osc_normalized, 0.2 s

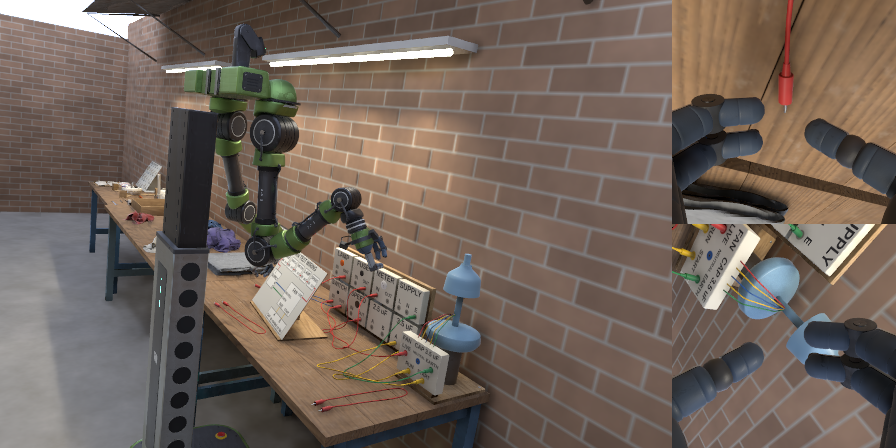R 361 -505 419, 75 1 -66, 48 69 55, 25, tips 0 -21 130, 12 20 131, -12 20 131. L 398 450 57, -6 17 -98, -95 -32 0, 25, tips 0 22 129, 12 -20 131, -12 -20 131. Base. Camera -603 -1693 808, 54 82 -19, 84 -52 13

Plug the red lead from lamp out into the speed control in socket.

[0.000, 0.000, 0.000, 0.000, 0.000, 0.000, 0.61, 0.000, 0.000, 0.000, 0.000, 0.000, 0.000, 0.000, 0.000, 0.000, 0.001, -0.004, -0.046, 0.014, -0.026, 0.028, 0.64, 0.000, -0.016, -0.011, 0.000, 0.000, 0.000, 0.000, 0.007, -0.010, 0.000, 0.000, 0.000]
